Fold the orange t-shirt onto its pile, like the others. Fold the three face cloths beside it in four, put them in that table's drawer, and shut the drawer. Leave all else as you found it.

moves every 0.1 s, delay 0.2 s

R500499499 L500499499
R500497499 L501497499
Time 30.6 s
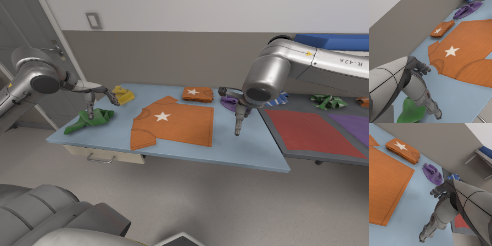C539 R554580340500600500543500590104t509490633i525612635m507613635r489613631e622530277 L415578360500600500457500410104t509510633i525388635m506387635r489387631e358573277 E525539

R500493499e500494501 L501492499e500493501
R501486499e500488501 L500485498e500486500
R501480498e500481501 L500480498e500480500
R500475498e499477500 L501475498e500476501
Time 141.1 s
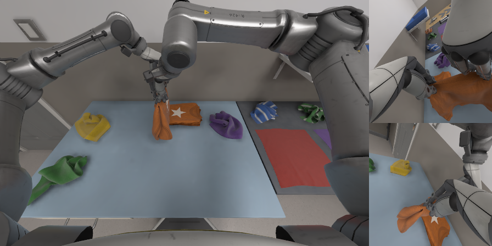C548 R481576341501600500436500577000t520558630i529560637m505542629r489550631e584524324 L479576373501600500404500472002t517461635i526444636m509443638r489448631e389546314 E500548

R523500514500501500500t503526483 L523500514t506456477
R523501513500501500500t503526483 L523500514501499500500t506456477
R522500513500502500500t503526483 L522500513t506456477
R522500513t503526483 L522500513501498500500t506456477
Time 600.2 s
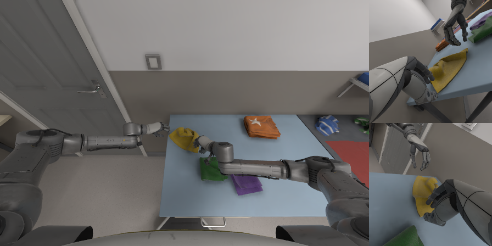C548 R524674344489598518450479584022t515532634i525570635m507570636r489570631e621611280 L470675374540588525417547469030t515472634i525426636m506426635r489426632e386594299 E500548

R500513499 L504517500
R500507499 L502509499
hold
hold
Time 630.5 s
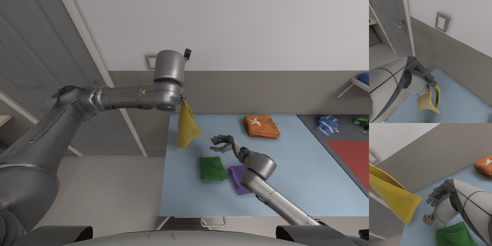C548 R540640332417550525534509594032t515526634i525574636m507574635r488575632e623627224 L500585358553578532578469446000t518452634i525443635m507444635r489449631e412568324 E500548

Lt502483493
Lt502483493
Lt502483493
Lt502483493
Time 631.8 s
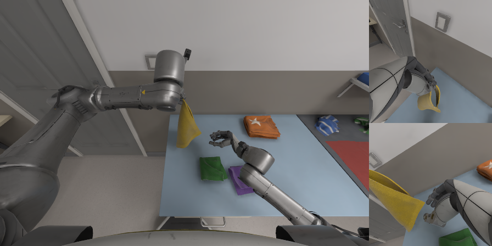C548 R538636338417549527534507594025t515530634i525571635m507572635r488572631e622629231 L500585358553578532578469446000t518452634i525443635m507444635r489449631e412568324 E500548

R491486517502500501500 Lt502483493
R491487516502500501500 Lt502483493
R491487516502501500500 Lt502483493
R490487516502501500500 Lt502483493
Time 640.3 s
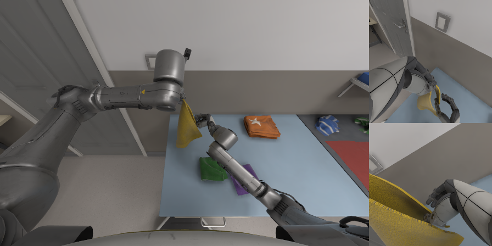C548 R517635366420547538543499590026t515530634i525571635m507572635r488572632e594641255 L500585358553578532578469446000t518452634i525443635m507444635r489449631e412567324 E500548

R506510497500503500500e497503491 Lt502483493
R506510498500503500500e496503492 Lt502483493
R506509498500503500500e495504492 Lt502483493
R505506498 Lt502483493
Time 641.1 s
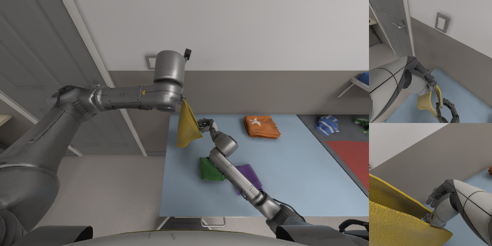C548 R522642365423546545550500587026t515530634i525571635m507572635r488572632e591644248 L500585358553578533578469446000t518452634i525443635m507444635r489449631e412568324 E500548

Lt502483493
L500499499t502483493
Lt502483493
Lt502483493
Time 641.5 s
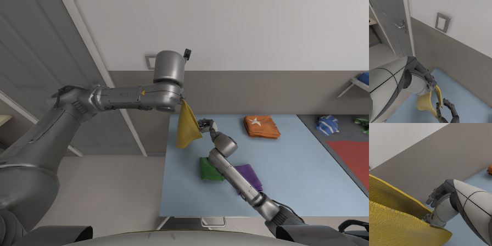C548 R522642365424546545550499586026t515530634i525571635m507572635r488572632e591644248 L500585358553578533578469446000t518452634i525443635m507444635r489449631e412568324 E500548

Lt502483493
Lt502483493
Lt502483493
Lt502483493
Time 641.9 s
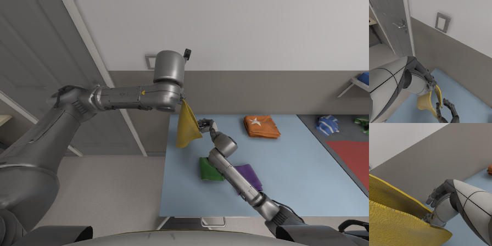C548 R522641365424546545550499586026t515530634i525571635m507572635r488572632e591644248 L500585358553578533578469446000t518452634i525443635m507444635r489449631e412568324 E500548

Lt502483493
Lt502483493
Lt502483493
Lt502483493
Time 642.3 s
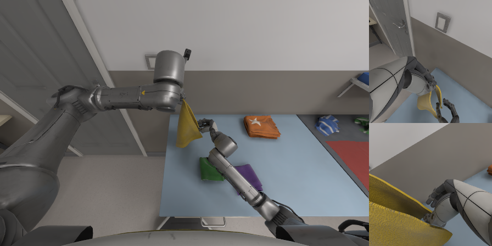C548 R522641365424546545550499586026t515530634i525571635m507572635r488572632e591644248 L500585358553578533578469446000t518452634i525443635m507444635r489449631e412568324 E500548

Lt502483493
Lt502483493
Lt502483493
Lt502483493
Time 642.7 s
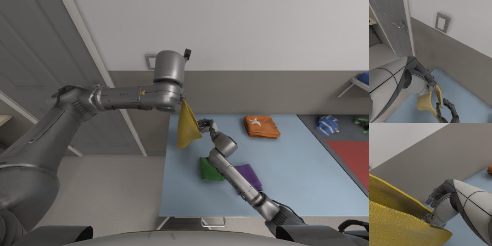C548 R522641365424546545550499586026t515530634i525571635m507572635r488572632e591644248 L500585358553578533578469446000t518452634i525443635m507444635r489449631e412568324 E500548

Lt502483493
R500500498 Lt502483493
R501502498 Lt502483493
R502503497 Lt502483493
R503504497 Lt502483493
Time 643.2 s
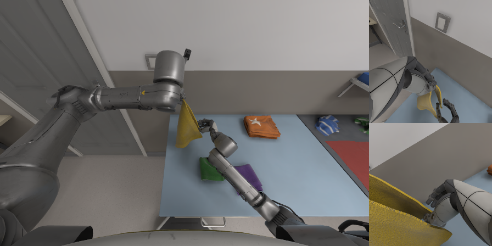C548 R522642365424546545550499586026t515530634i525571635m507572635r488572632e591644247 L500585358553578533578469446000t518452634i525443635m507444635r489449631e412568324 E500548

R503505496 Lt502483493
R503505496 Lt502483493
R502504497 Lt502483493
R501503498 Lt502483493
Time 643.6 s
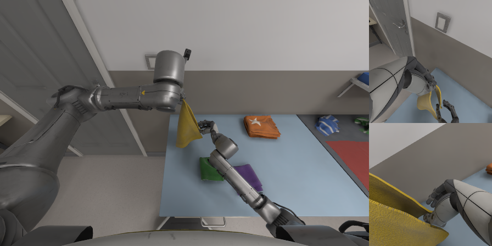C548 R523644364424546545550499586026t515530634i525571635m507572635r488572632e591644246 L500585358553578533578469446000t518452634i525443635m507444635r489449631e412568324 E500548

R500501498 Lt502483493
Lt502483493
Lt502483493
R500499499 Lt502483493
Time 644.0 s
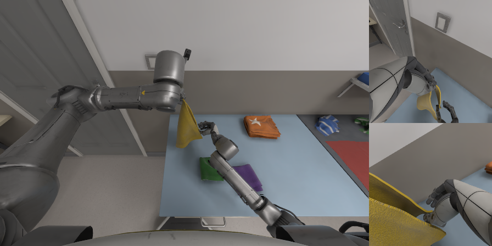C548 R524645363424546545550499586026t515530634i525571635m507572635r488572632e592644244 L500585358553578533578469446000t518452634i525443635m507444635r489449631e412568324 E500548

Lt502483493
Rt500501500m500499500r500498500 Lt502483493
Rt501504500i500496500m500495500r500495500 Lt502483493
Rt501505500r500494500 Lt502483493
Ri500496500m500495500r500494500 Lt502483493
Rt501503500i500496500m500495500r500494500 Lt502483493
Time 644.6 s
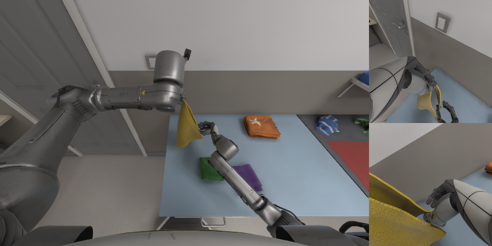C548 R524645363424546545550499586022t515532634i525570635m507569636r488569632e592644244 L500585358553578533578469446000t518452634i525443635m507444635r489449631e412568324 E500548

Rt500503500i500496500m500495500r500494500 Lt502483493
Rt500503500i500496500m500494500r500494500 Lt502483493
Rt501503500i500495500m500494500r500494500 Lt502483493
Rt501504500i500495500m500494499r500494500 Lt502483493
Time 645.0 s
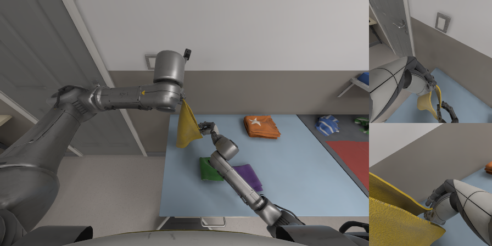C548 R524645363424546545550499586012t516536634i525565635m507563636r488562632e592644244 L500585358553578533578469446000t518452634i525443635m507444635r489449631e412568324 E500548

Ri500495500m500494499r500494500 Lt502483493
Rt501504500i500495500m500495500r500494499 Lt502483493
Rt501504500i500495500m500495500 Lt502483493
Rt501506500i500494500m500494500 Lt502483493
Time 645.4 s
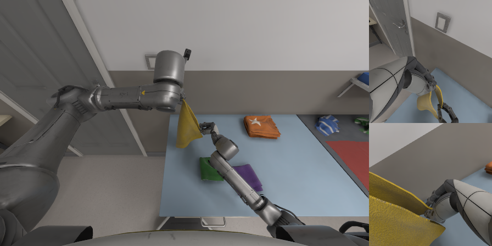C548 R524645363424546545550499586003t517538634i525559636m507556636r488554632e592644244 L500585358553578533578469446000t518452634i525443635m507444635r489449631e412568324 E500548

Rt500502500i500493499m500495499r500499500 Lt502483493
Rt501507498i499496499m499496498 Lt502483493
Rt502517495i498492497m499493496 Lt502483493
Rt503525492i497489496m499491495 Lt502483493
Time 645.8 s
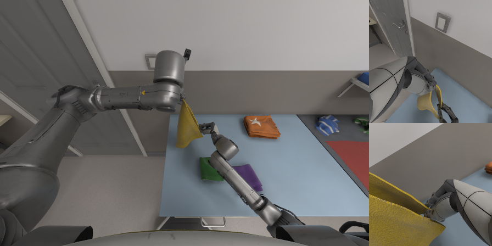C548 R524645363424546545550499586002t516537636i526554636m507555637r488551631e592644244 L500585358553578533578469446000t518452634i525443635m507444635r489449631e412568324 E500548

Rt503527490i497489495m499490495 Lt502483493
Rt503527491 Lt502483493
Rt503526490 Lt502483493
Rt503526491i497488495 Lt502483493
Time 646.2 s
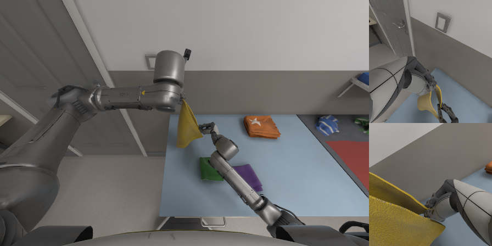C548 R524645363424546545550499586000t516538635i525554636m507556637r488551631e592644244 L500585358553578533578469446000t518452634i525443635m507444635r489449631e412568324 E500548

Rt503525491 Lt502483493
Rt503525491 Lt502483493
Rt503525491 Lt502483493
Rt503525490 Lt502483493
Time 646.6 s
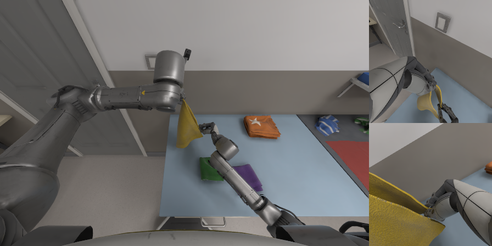C548 R524645363424546545550499586000t517539635i526554636m506556637r488551631e592644244 L500585358553578533578469446000t518452634i525443635m507444635r489449631e412568324 E500548

Rt503525490 Lt502483493
Rt503525490 Lt502483493
Rt503525491 Lt502483493
Rt503525491 Lt502483493
Rt503525491 Lt502483493
Rt503525490 Lt502483493
Rt503525490 Lt502483493
Rt503525490 Lt502483493
Rt503525491 Lt502483493
R500495499498498499500t503525491 L499499499499502500500t502483493
R501491500497496497500t503523491 L498500499498505501500t502483493
R502485501495494495500t503523491 L496501500497509502500t502483493
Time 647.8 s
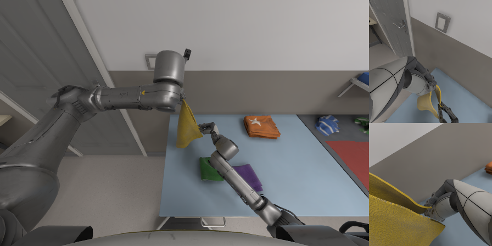C548 R524645363423547544549500587000t517541635i526555636m506547633r488551631e593644245 L500585358554578532577469445000t518452634i525443635m507444635r489449631e411568324 E500548

R503482501493493494500t503523491 L494501500497512503500t502483493
R503480500492492493500t503523491e535472538 L493501500497513503500t502483493
R503479500492492493500t503523491e533469538 L493501499496513503500t502483493
R503479500493492492500t503523491 L493501499496513503500t502483493
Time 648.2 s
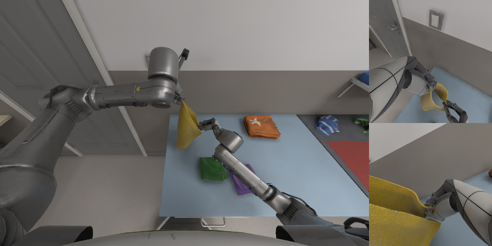C548 R525639363424557532541504591000t517542635i526555636m506547633r488551631e605635257 L498586358555581520569469435000t518452634i525443635m507444635r489449631e406566322 E500548

R503480501493492492500t503523491 L492502499497513504500t502483493
R503480500493492491500t503523491 L492503499497513504500t502482493
R504479499493492491500t503523491 L491502499496513505500t502482492
R504479497494492490500t503523491 L491502498497512505500t502482492
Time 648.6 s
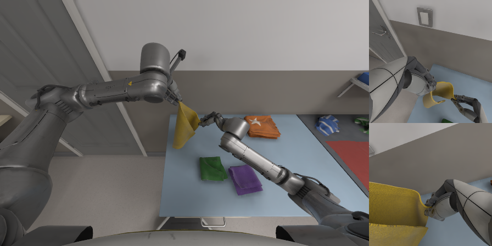C548 R526631363428568517532510594000t517542635i526555636m506546633r488551631e615623271 L495587357552585505557469424000t518452634i525443635m507444635r489449631e401565320 E500548

R504480496494492490500t503522491 L491503498497512505500t502482492
R504481496494492490500t503522491 L490504497497513505500t502482492
R503481495494492490500t503522491 L489504497497513505500t502482492
R502481495494492490500t503522491 L489505497496512505500t502482492
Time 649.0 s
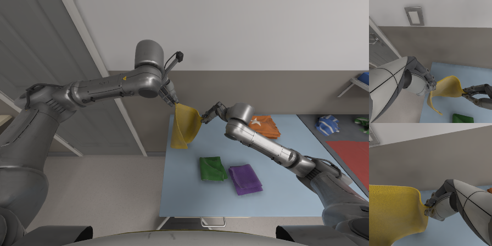C548 R528623362437578503523515596000t517542635i526555636m506546633r488551631e621609282 L491589356545589491545469416000t518452634i525443635m507444635r489449631e397563318 E500548

R502482495494493490500t502522491 L489506497496512505500t502482492
R501483495494493490500t502522492e501470523 L489506498497512505500t502482492
R500484495495492490500t502522492e499471522 L488506497498512505500t502482492
R498485495495491490500t502522492e496474522 L488507496499512504500t502482492
